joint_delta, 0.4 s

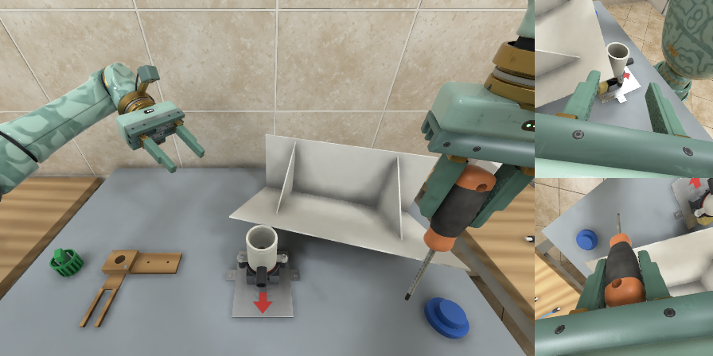R joints 133 43 -86 118 -102 125 -134, 387 -163 309, 0 0 -100, 20 98 0, 33. L joints 94 43 -69 63 -88 135 -135, 528 213 249, -45 -77 -45, -87 50 1, 54. Torso joints 241. Base. Head 8 39. Camera 193 11 487, 77 10 -63, 13 -99 0

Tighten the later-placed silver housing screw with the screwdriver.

R500503499500500500497467 L500498500500500499503500 B522588391
